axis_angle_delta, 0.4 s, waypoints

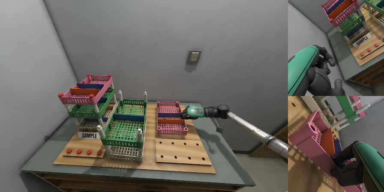R 533 -326 949, 44 27 -86, 19 90 38, 0, tips 14 42 123, 23 52 125, 7 54 126, -10 40 61, -21 40 55. L 227 445 1242, 0 0 -100, -99 15 0, 19, tips 17 -23 107, 17 -71 107, 7 -44 74, -10 -40 66, -21 -39 60. Base. Camera 101 -9 1441, 83 -9 -56, -10 -99 0

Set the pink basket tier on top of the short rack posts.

right position: -0.8 2.1 10.0; rotation: 0.96 -0.26 0.08 0.4; thumb: 1.0 4.8 -3.7; index: -0.7 -2.8 -1.7; middle: -0.3 -2.9 -2.1; ring: 0.0 0.1 -0.4; little: 0.0 0.1 -0.3
left position: 0.0 0.0 0.0; rotation: 0.28 -0.01 0.96 0.2; gripper: 1.9; thumb: 0.0 0.1 -0.1; index: 0.0 -0.1 0.0; middle: 0.0 0.0 0.1; ring: 0.0 0.0 0.0; little: 0.0 0.0 0.0
base: 0.0 0.1 0.0
